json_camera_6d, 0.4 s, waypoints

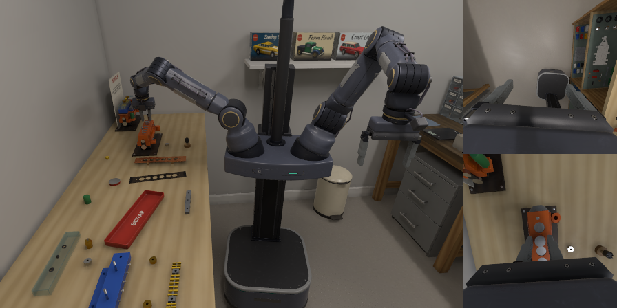R -464 -194 1551, -3 75 66, 99 -4 10, 29. L 414 20 771, -1 88 47, -100 -4 6, 110. Base. Camera 697, 1 -88 -47
{"right": {"position": [-0.464, -0.194, 1.551], "rotation": [-0.097, -0.656, 0.748, 0.995, -0.039, 0.095], "gripper": 0.029}, "left": {"position": [0.414, 0.020, 0.771], "rotation": [-0.069, 0.468, -0.881, -0.998, -0.038, 0.058], "gripper": 0.110}, "base": [0.000, 0.000, 0.000]}

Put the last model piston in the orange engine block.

{"right": {"position": [-0.465, -0.197, 1.551], "rotation": [-0.096, -0.678, 0.728, 0.995, -0.040, 0.095], "gripper": 0.029}, "left": {"position": [0.414, 0.020, 0.771], "rotation": [-0.069, 0.468, -0.881, -0.998, -0.039, 0.057], "gripper": 0.110}, "base": [0.000, 0.000, 0.000]}
